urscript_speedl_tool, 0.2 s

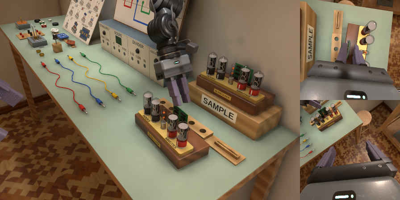R -245 249 340, 63 76 14, 19 2 -98, 94. L 90 392 605, 26 86 -44, -86 0 -52, 22. Base. Camera 1381, 0 54 84, 100 0 0

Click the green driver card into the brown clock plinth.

speedl(in_tool([0.000, 0.000, 0.000, 0.00, 0.00, 0.00]), a=5) # right
rq_move(0) # right
speedl(in_tool([0.041, 0.001, -0.201, 0.00, 0.00, 0.00]), a=5) # left
rq_move(87) # left
set_base([0.000, 0.000, 0.00])
